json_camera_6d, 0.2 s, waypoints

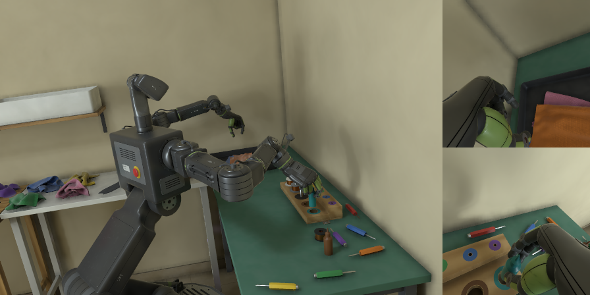R 318 158 1306, 35 79 50, 73 10 -68, 20, tips 15 29 124, 24 64 125, 6 64 125, -10 43 55, -22 42 51. L 89 -77 2018, 17 94 28, -83 29 -48, 25, tips 15 -19 124, 15 -75 125, 6 -43 74, -10 -40 66, -21 -39 60. Base. Camera 663, -12 -95 -29
{"right": {"position": [0.318, 0.158, 1.306], "rotation": [0.589, -0.600, 0.542, 0.730, 0.105, -0.676], "gripper": 0.020, "thumb": [0.015, 0.029, 0.124], "index": [0.024, 0.064, 0.125], "middle": [0.006, 0.064, 0.125], "ring": [-0.010, 0.043, 0.055], "little": [-0.022, 0.042, 0.051]}, "left": {"position": [0.089, -0.077, 2.018], "rotation": [0.535, 0.148, -0.832, -0.827, 0.292, -0.480], "gripper": 0.025, "thumb": [0.015, -0.019, 0.124], "index": [0.015, -0.075, 0.125], "middle": [0.006, -0.043, 0.074], "ring": [-0.010, -0.040, 0.066], "little": [-0.021, -0.039, 0.060]}, "base": [0.000, 0.000, 0.000]}

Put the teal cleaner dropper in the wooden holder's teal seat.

{"right": {"position": [0.317, 0.158, 1.307], "rotation": [0.583, -0.600, 0.548, 0.736, 0.103, -0.669], "gripper": 0.005, "thumb": [0.017, 0.038, 0.122], "index": [0.023, 0.060, 0.124], "middle": [0.006, 0.060, 0.123], "ring": [-0.010, 0.044, 0.055], "little": [-0.021, 0.042, 0.051]}, "left": {"position": [0.089, -0.077, 2.018], "rotation": [0.535, 0.145, -0.832, -0.827, 0.293, -0.480], "gripper": 0.025, "thumb": [0.015, -0.019, 0.124], "index": [0.016, -0.075, 0.125], "middle": [0.006, -0.043, 0.074], "ring": [-0.010, -0.040, 0.066], "little": [-0.021, -0.039, 0.060]}, "base": [0.000, 0.000, 0.000]}
